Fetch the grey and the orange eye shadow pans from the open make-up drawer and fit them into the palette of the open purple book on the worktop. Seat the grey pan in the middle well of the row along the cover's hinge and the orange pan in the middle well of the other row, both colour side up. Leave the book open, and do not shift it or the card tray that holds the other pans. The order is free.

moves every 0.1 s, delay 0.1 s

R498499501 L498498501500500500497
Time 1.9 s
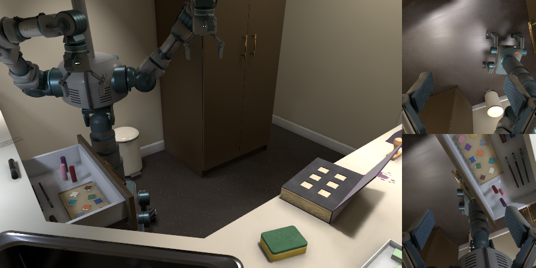C526 R404577483500600500401500485096e330539510 L500556516499600500401499485096e488530590

R498503500 L497502503
R497510499500500500489 L494509506500501500492
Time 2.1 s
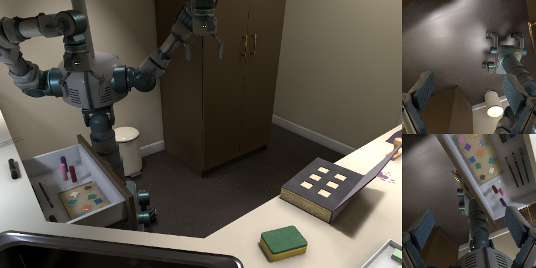C526 R404578483500600500401500485096e330539509 L500557516499600500401499485093e488530590

R495520496500501500500 L490518510500505500500
R493529494500502500475 L486525513500510500493
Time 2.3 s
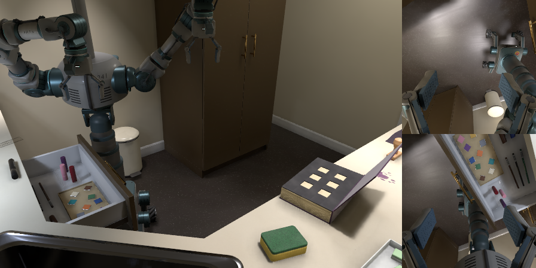C526 R404581482500600500401500485088e329539509 L499560517499600500401499486086e489531592

R492537492500503499500e492513488 L484527514500514500500
R491544491500504499474e492514488 L486525514500517500495
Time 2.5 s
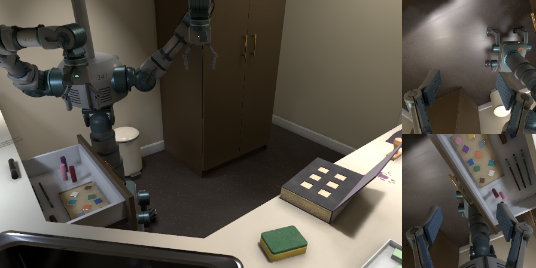C526 R402591480500600500401500488068e326543505 L495568521500600500400500499079e493535598

R490548490500505500500 L487523513500518500500
R491549490500506500475 L487523512500518500495
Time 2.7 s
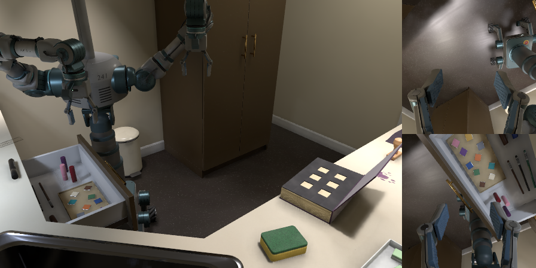C526 R400602478500600500400500491051e324547502 L492573523500600499401500513074e496539601

R491550490500506499500 L487523512500519500500
R491549490500506499500e497520488 L487523512500518500494
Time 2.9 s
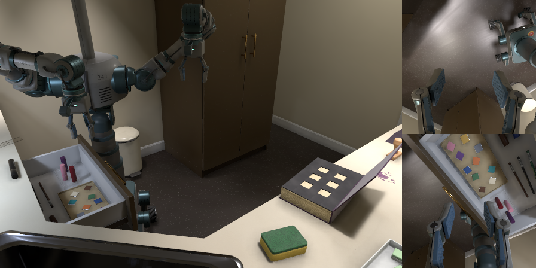C526 R399613475500600500400500496036e322552499 L489579526500600499404501527069e500544603

R491550491500506500500e500520489 L487523513501518501500
R492550492500506500500e502523488 L487523513501519501495
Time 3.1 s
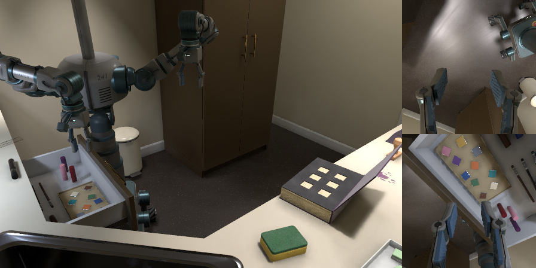C526 R397622473500600500400500500036e321554498 L487583527500600499407501537063e501546604

R492549492499505500500e502523489 L487523512500518500500
R492550492499504499500e503525489 L487523512500518500494
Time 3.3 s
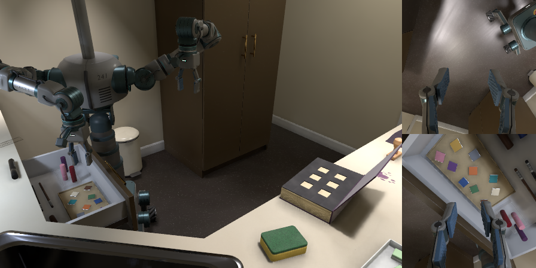C526 R395637471499600500400499505036e321561494 L484590531500600499415500553058e506554606

R494549493e504526490 L487522512501518500500
R495549495500501500500e505528491 L487523513501518500495
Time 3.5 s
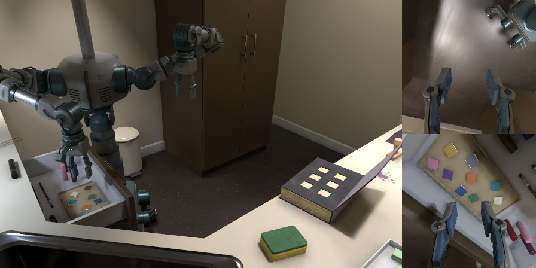C526 R394645469500600500400500507036e322564493 L482594532500600499421500562051e507557606

R495545497e507527492 L488524513500518500500e510525501
R497536498e507522494 L488523512500518500493e506516504
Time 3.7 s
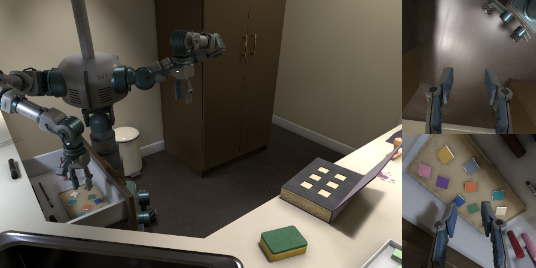C526 R393659468499600501400499507036e323572490 L479602536500600500433500575046e511565607

R499526500499500499500e506516496 L486524513500517500500e504513504
R499517501 L484527515501514500497e506519501
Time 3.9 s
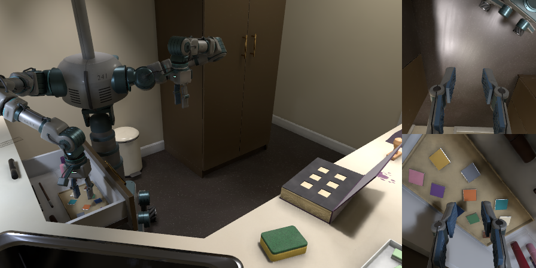C526 R393664467499600501400499507036e324574490 L477606537500600500442501581039e511566607

R498508501 L486524513500510500500e506520501
L491518510500505500500
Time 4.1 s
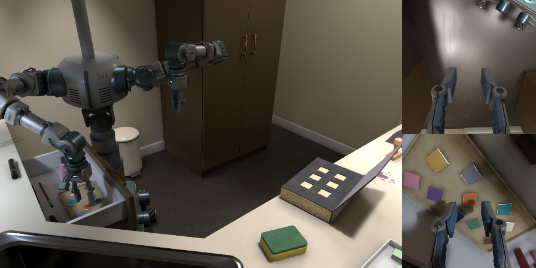C526 R393668467500600500400500507036e324577489 L473612540500600500450500587036e513570608

L495509506
R499498501 L497502503
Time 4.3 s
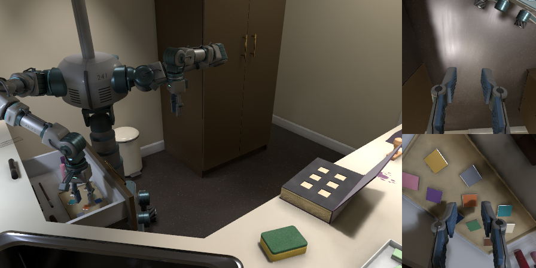C526 R393668467500600500400500507036e324577489 L472616542500600500453500588036e513573609

hold
hold
hold
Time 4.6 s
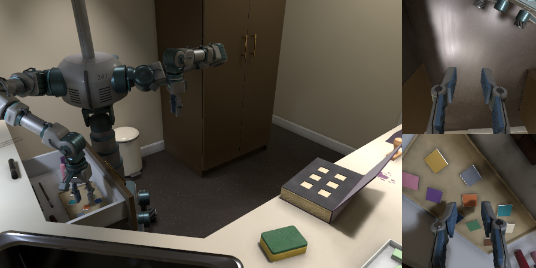C526 R393668467500600500400500507036e324577489 L472616542500600500452500588036e513573609

hold
L498498502
R498497501 L498497502
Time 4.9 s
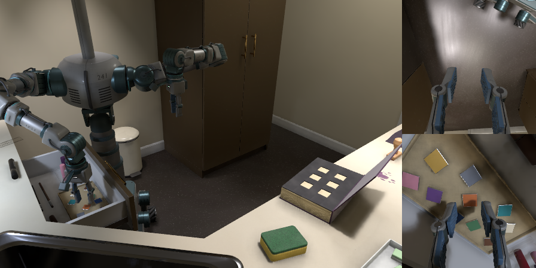C526 R393668467500600500400500507036e324577489 L472616542500600500452500588036e513573609

L498497502
hold
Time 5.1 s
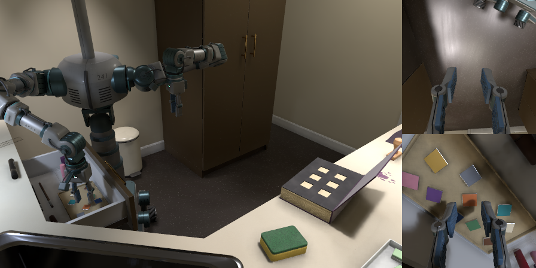C526 R393668467500600500400500507036e324577489 L471616543500600500452500588036e513573610

hold
hold
R499504502500500500495
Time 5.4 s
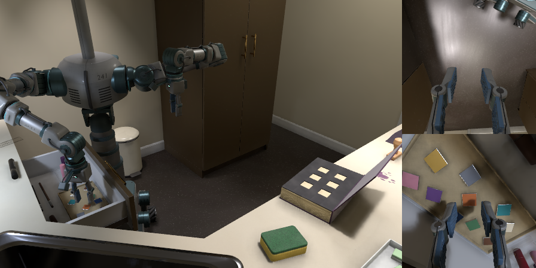C526 R393668467500600500400500507036e324577489 L471616543500600500452500588036e513573610

R499510502
R499514502
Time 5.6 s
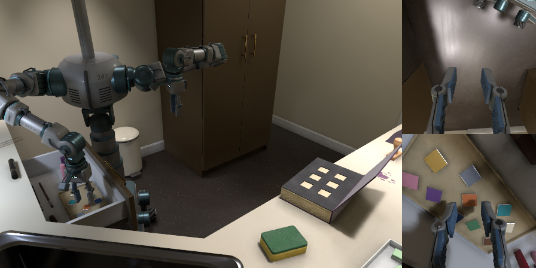C526 R393669468500600500400500507031e325578489 L471616543500600500452500588036e513573610

R499515501500500500500
R499512501
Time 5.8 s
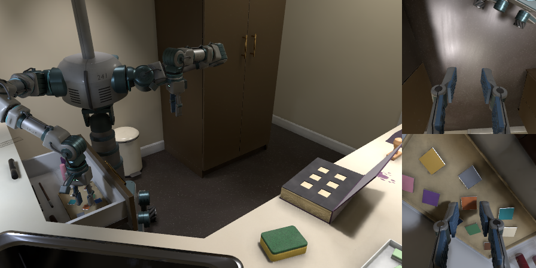C526 R393673468500600500400500507031e325581489 L471616543500600500452500588036e513573610

R499507501
R499503501
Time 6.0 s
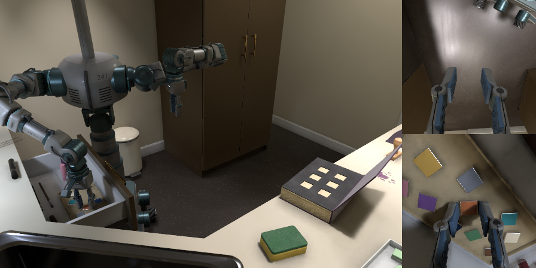C526 R393676468500600500400500507031e326582488 L471616543500600500452500588036e513573610

hold
hold
